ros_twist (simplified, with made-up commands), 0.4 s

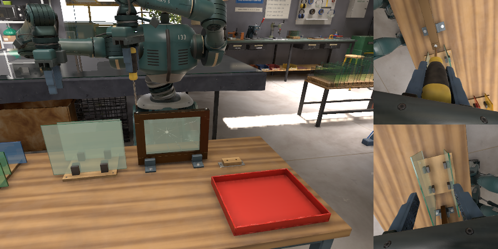R 373 -386 1072, 0 0 -100, -100 1 0, 57. L 389 -143 1132, 1 3 -100, 88 -48 0, 29. Base. Camera 1179 -109 1279, -90 16 -41, 18 98 1

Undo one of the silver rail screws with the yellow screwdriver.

right_twist: {linear: {x: 0.000, y: 0.000, z: 0.000}, angular: {x: 0.00, y: 0.00, z: 0.00}}
right_gripper: {position: 0.057}
left_twist: {linear: {x: -0.003, y: 0.002, z: -0.001}, angular: {x: 0.02, y: 0.02, z: -2.20}}
left_gripper: {position: 0.001}
cmd_vel: {linear: {x: 0.000, y: 0.000}, angular: {z: 0.000}}
